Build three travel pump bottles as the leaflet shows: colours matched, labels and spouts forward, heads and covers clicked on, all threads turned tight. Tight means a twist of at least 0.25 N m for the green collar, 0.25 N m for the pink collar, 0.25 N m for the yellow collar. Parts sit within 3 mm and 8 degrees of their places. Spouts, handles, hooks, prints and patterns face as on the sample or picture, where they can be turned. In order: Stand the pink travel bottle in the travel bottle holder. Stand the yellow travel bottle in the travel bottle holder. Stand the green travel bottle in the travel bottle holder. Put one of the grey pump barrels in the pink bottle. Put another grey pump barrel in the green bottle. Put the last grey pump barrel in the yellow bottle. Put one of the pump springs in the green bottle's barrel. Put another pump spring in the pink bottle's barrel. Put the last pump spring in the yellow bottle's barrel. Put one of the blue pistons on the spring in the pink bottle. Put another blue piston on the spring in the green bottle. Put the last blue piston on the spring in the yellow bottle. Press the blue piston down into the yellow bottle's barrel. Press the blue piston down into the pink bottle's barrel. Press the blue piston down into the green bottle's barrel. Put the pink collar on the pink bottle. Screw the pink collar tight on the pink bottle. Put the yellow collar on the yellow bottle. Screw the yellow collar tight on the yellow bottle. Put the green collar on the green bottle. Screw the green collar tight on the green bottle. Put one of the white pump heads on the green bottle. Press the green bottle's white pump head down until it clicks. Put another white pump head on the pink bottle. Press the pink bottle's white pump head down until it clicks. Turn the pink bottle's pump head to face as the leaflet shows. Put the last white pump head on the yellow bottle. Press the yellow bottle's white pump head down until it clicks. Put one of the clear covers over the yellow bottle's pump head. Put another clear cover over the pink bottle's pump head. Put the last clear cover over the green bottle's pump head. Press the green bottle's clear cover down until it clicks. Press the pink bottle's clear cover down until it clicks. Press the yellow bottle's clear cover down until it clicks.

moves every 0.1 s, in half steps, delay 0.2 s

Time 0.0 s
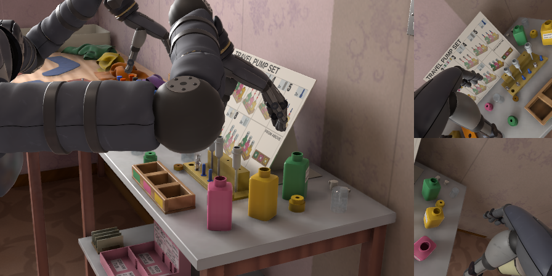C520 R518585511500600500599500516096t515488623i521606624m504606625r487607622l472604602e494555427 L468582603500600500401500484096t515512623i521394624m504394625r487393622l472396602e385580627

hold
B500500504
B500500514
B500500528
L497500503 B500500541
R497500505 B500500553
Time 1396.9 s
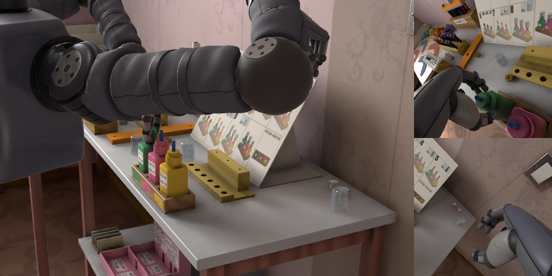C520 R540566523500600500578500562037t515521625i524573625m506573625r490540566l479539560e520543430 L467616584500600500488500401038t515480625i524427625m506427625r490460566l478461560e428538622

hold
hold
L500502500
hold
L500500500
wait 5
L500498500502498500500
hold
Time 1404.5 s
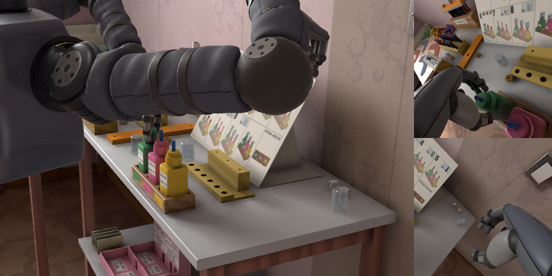C520 R540566523500600500578500562037t515521625i524573625m506573625r490540566l479539560e520543430 L467616584500600500489500401038t515480625i524427625m506427625r490460566l478461560e428538622

hold
hold
hold
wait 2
L500500498500498500500
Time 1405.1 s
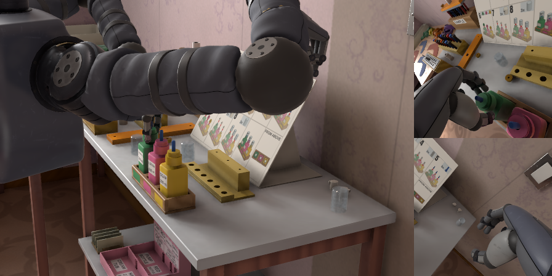C520 R540566523500600500578500562037t515521625i524573625m506573625r490540566l479539560e520543430 L467616584500600500488500401038t515480625i524427625m506427625r490460566l478461560e427538623

hold
hold
hold
hold
hold
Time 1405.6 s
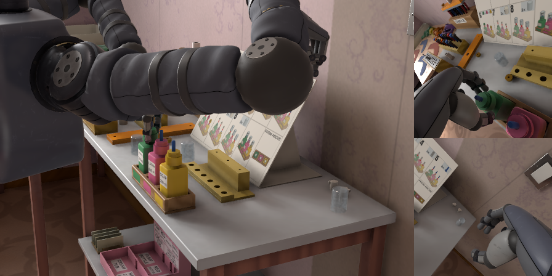C520 R540566523500600500578500562037t515521625i524573625m506573625r490540566l479539560e520543430 L467616584500600500489500401038t515480625i524427625m506427625r490460566l478461560e428538622

L500498500502500500500
hold
hold
hold
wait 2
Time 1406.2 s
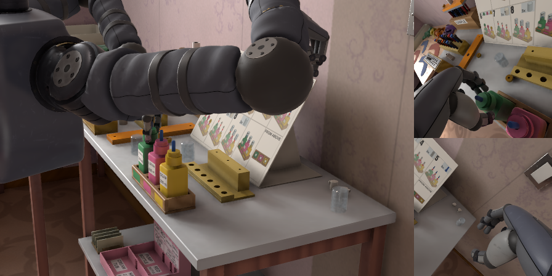C520 R540566523500600500578500562037t515521625i524573625m506573625r490540566l479539560e520543430 L467616584500600500489500401038t515480625i524427625m506427625r490460566l478461560e428538622

L500502500500500498500
hold
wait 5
L500500500499500502500
hold
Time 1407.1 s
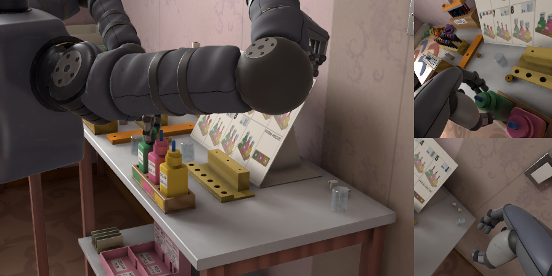C520 R540566523500600500578500562037t515521625i524573625m506573625r490540566l479539560e520543430 L467616584501600500489500401038t515480625i524427625m506427625r490460566l478461560e428538622

hold
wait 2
L499498502502502500500
hold
hold
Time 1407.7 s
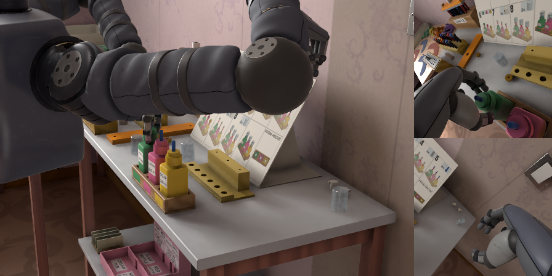C520 R540566523500600500578500562037t515521625i524573625m506573625r490540566l479539560e520543430 L467616584500600500489499401038t515480625i524427625m506427625r490460566l478461560e428538622

hold
hold
hold
L500500498
L500502498500498498500
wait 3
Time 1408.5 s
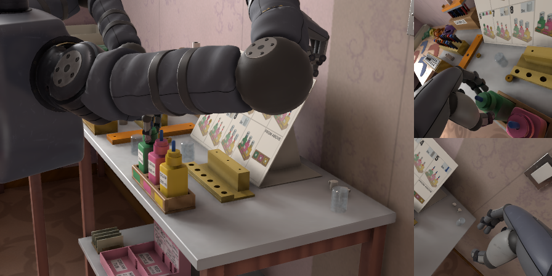C520 R540566523500600500578500562037t515521625i524573625m506573625r490540566l479539560e520543430 L467616584500600500488500401038t515480625i524427625m506427625r490460566l478461560e428538622

hold
hold
L500498500499500502500
hold
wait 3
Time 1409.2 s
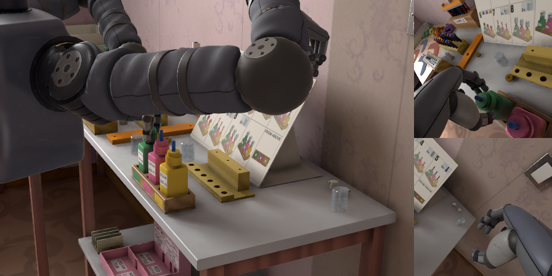C520 R540566523500600500578500562037t515521625i524573625m506573625r490540566l479539560e520543430 L467616584500600499489499401038t515480625i524427625m506427625r490460566l478461560e428538622

hold
hold
hold
L500500500502500500500
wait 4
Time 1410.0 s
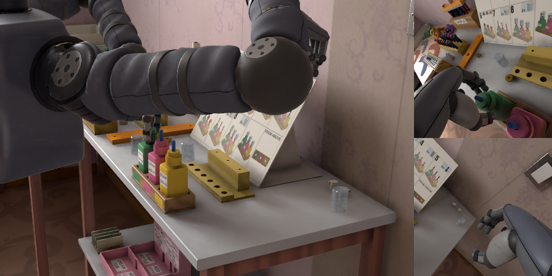C520 R540566523500600500578500562037t515521625i524573625m506573625r490540566l479539560e520543430 L467616584500600500489500401038t515480625i524427625m506427625r490460566l478461560e428538622

hold
L500500500500502498500
hold
L498500500500500500500
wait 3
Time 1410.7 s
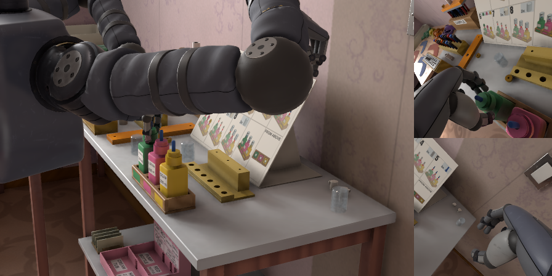C520 R540566523500600500578500562037t515521625i524573625m506573625r490540566l479539560e520543430 L467616584500600500488500401038t515480625i524427625m506427625r490460566l478461560e428538622

hold
hold
L500500500498498500500
hold
L500500500500500500500
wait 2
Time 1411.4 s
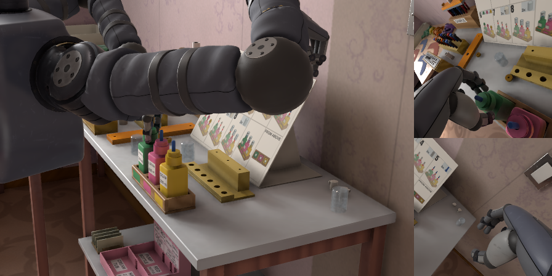C520 R540566523500600500578500562037t515521625i524573625m506573625r490540566l479539560e520543430 L467616584500600500489500401038t515480625i524427625m506427625r490460566l478461560e427538623

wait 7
L500498500502500501500
hold
L500500500
hold
hold
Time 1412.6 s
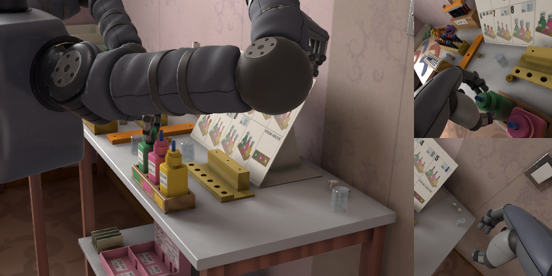C520 R540566523500600500578500562037t515521625i524573625m506573625r490540566l479539560e520543430 L467616584500600501489501401038t515480625i524427625m506427625r490460566l478461560e428538622

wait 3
L500500500498502499500
hold
L498500500
hold
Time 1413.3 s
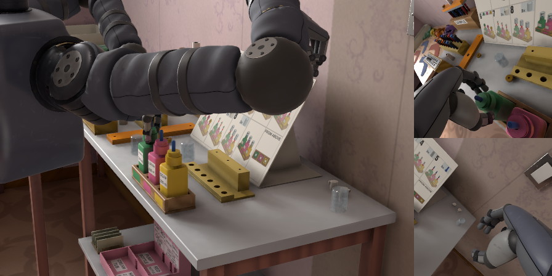C520 R541566522500600500578500562037t515521625i524573625m506573625r490540566l479539560e520543430 L467616584500600500488500401038t515480625i524427625m506427625r490460566l478461560e428538622

hold
hold
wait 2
L500500500500498500500
hold
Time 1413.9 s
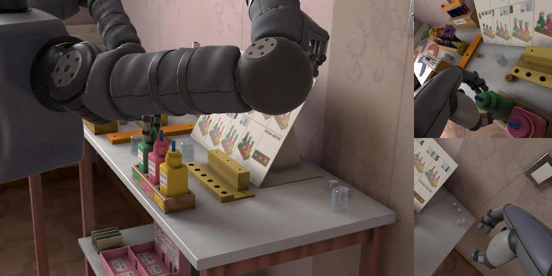C520 R540566523500600500578500562037t515521625i524573625m506573625r490540566l479539560e520543430 L467616584500600500488500401038t515480625i524427625m506427625r490460566l478461560e427538623

hold
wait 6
L500500502
Le501492496
hold
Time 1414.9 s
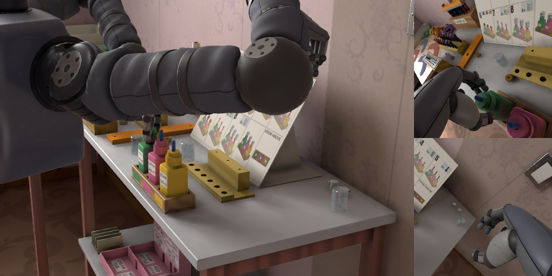C520 R540566523500600500578500562037t515521625i524573625m506573625r490540566l479539560e520543430 L467616584500600500489500401038t515480625i524427625m506427625r490460566l478461560e428538622

hold
hold
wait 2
L500500498500500502500
hold
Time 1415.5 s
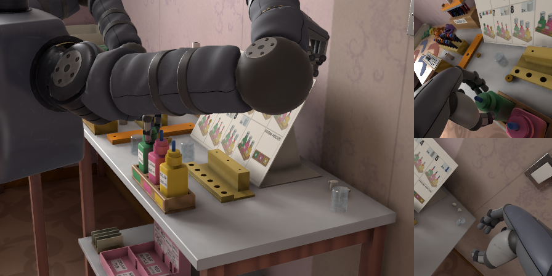C520 R540566523500600500578500562037t515521625i524573625m506573625r490540566l479539560e520543430 L467616584500600500489500401038t515480625i524427625m506427625r490460566l478461560e428537622

L500498498500500500500
hold
hold
hold
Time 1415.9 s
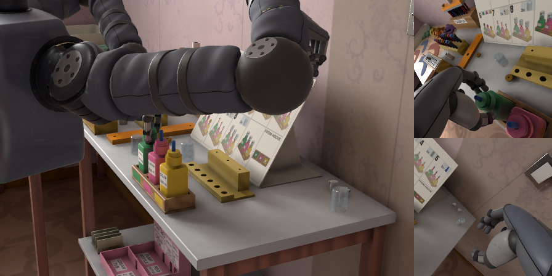C520 R541566523500600500578500562037t515521625i524573625m506573625r490540566l479539560e520543430 L467616584499600500489500401038t515480625i524427625m506427625r490460566l478461560e428537622

hold
hold
L498502500
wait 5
L500500502500500498500
L500498502
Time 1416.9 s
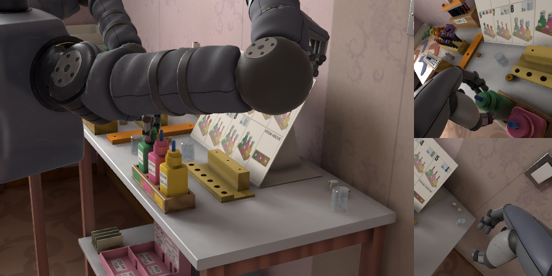C520 R540566523500600500578500562037t515521625i524573625m506573625r490540566l479539560e520543430 L467616584500600500489500401038t515480625i524427625m506427625r490460566l478461560e428537622

hold
hold
hold
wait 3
L500502500502502500500
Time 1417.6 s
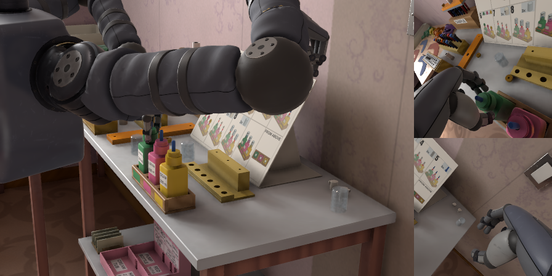C520 R540566523500600500578500562037t515521625i524573625m506573625r490540566l479539560e520543430 L467616584500600500489500401038t515480625i524427625m506427625r490460566l478461560e427537622

hold
L500500498500500500500
hold
hold
hold
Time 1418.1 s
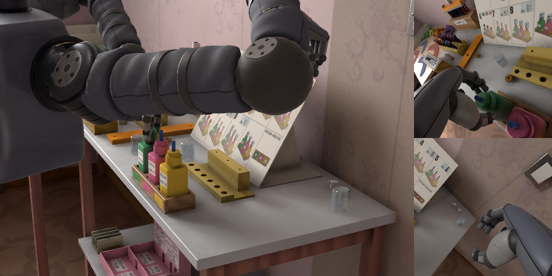C520 R540566523500600500578500562037t515521625i524573625m506573625r490540566l479539560e520543430 L467616584501600500488500401038t515480625i524427625m506427625r490460566l478461560e428537622

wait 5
L500498500499498502500
hold
hold
hold
hold
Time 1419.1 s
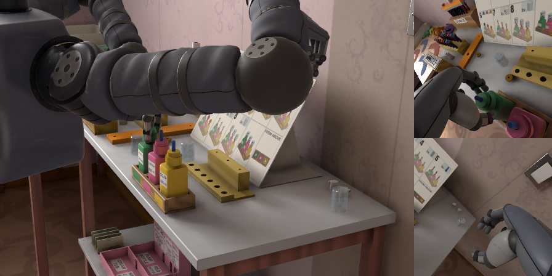C520 R540566523500600500578500562037t515521625i524573625m506573625r490540566l479539560e520543430 L467616584499600500489500401038t515480625i524427625m506427625r490460566l478461560e428537622

hold
L499502502
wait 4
L500500500502502500500
L500500498
L500498498500502498500
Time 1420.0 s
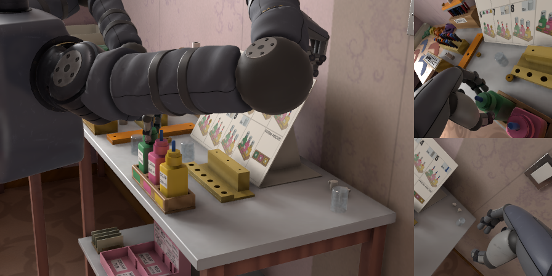C520 R540566523500600500578500562037t515521625i524573625m506573625r490540566l479539560e520543430 L467616584499600500489500401038t515480625i524427625m506427625r490460566l478461560e428537622

L500498498500500498500
hold
L500500500
hold
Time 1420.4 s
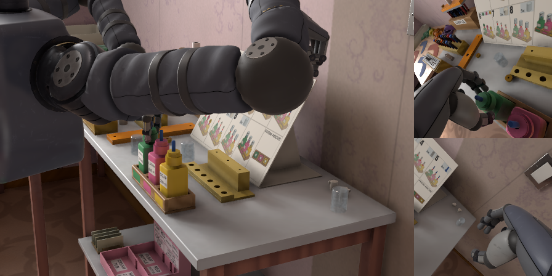C520 R540566523500600500578500562037t515521625i524573625m506573625r490540566l479539560e520543430 L467616584500600500488500401038t515480625i524427625m506427625r490460566l478461560e428537622

hold
hold
hold
hold
L500500502
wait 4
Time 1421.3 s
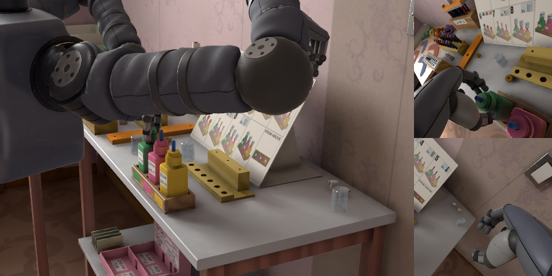C520 R540566523500600500578500562037t515521625i524573625m506573625r490540566l479539560e520543430 L467616584500600500488500401038t515480625i524427625m506427625r490460566l478461560e428537622

hold
hold
L500500498499498502500
hold
L500500500500500500500
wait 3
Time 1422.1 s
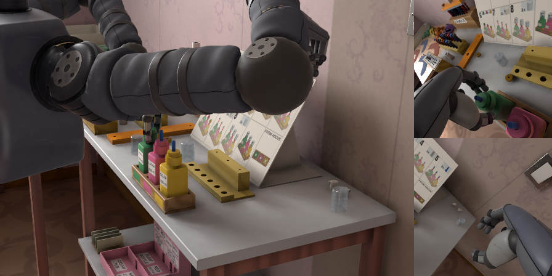C520 R540566523500600500578500562037t515521625i524573625m506573625r490540566l479539560e520543430 L467616584500600500489500401038t515480625i524427625m506427625r490460566l478461560e428537622

hold
hold
hold
L498500500
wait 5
L500500500500502498500
hold
L500498500
hold
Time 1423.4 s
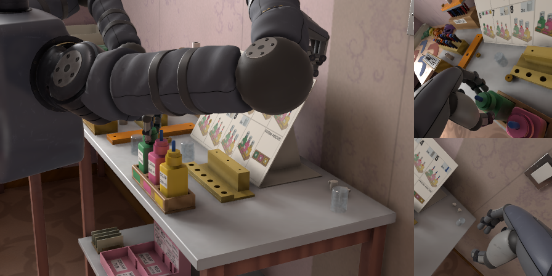C520 R540566523500600500578500562037t515521625i524573625m506573625r490540566l479539560e520543430 L467616584500600500488500401038t515480625i524427625m506427625r490460566l478461560e427537622

hold
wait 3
L500502500502498500500
hold
L500500498500500502500
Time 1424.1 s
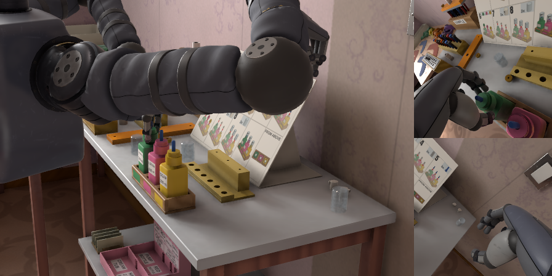C520 R540566523500600500578500562037t515521625i524573625m506573625r490540566l479539560e520543430 L467616584501600500488500401038t515480625i524427625m506427625r490460566l478461560e428537622

L500500500
hold
hold
hold
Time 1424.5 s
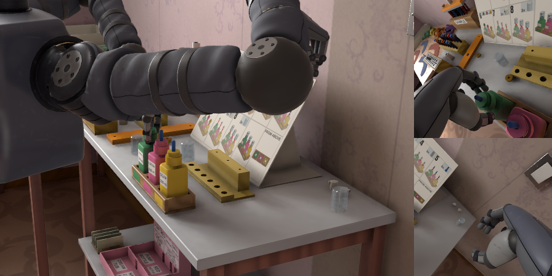C520 R540566523500600500578500562037t515521625i524573625m506573625r490540566l479539560e520543430 L467616584500600500488500401038t515480625i524427625m506427625r490460566l478461560e428537622

hold
hold
L498498500500498498500
hold
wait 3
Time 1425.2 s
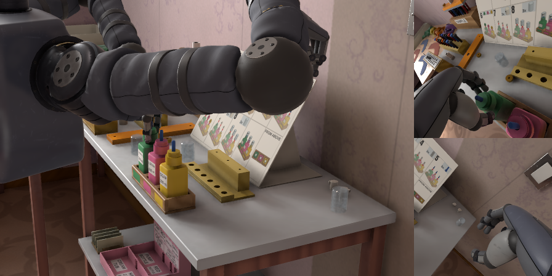C520 R540566523500600500578500562037t515521625i524573625m506573625r490540566l479539560e520543430 L467616584501600500489500401038t515480625i524427625m506427625r490460566l478461560e428537622

hold
L500500500500502500500
L501500498499502502500
hold
L500500500
hold
